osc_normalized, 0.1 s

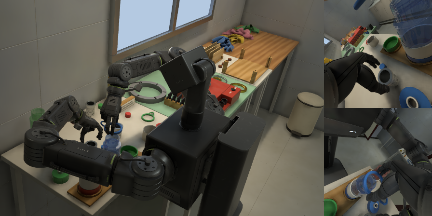R 351 -11 1019, 0 -1 -100, -37 93 -1, 61, tips 13 2 105, 20 76 106, 5 76 106, -8 35 48, -18 35 43. L 473 -31 889, 0 0 -100, 35 94 0, 60, tips 13 -3 105, 20 -75 105, 5 -76 106, -8 -34 56, -18 -32 50. Base. Camera -254 817 1736, 39 -77 -51, -85 -52 13

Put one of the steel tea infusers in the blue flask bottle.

[0.001, 0.007, -0.007, -0.003, 0.001, 0.008, -0.16, 0.000, 0.000, 0.000, 0.000, 0.000, 0.000, 0.000, 0.000, 0.000, 0.000, 0.000, 0.000, 0.000, 0.000, 0.000, -0.005, -0.002, 0.000, 0.000, 0.000, 0.000, -0.49, 0.000, 0.000, 0.000, 0.000, 0.000, 0.000, 0.000, 0.000, 0.000, 0.000, 0.000, 0.000, 0.000, 0.000, 0.000, 0.000, 0.000, 0.000]
